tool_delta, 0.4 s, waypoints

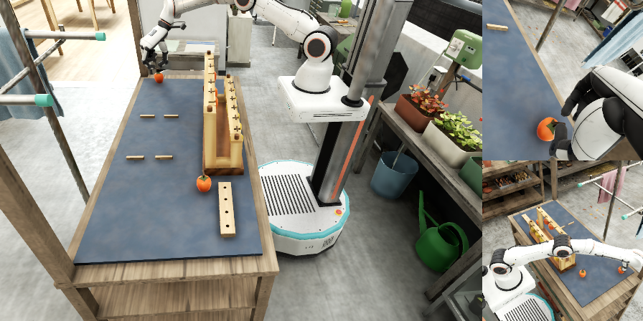R -395 595 1404, 1 100 -1, -76 0 -65, 6, tips 24 47 154, 25 86 156, 9 61 104, -14 57 93, -30 56 84. Base. Camera 1484, 4 64 76, 100 -6 0

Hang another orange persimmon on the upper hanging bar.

R499500508500500500499t500500501i500499501m500501502r500500501l500500501 B500500500
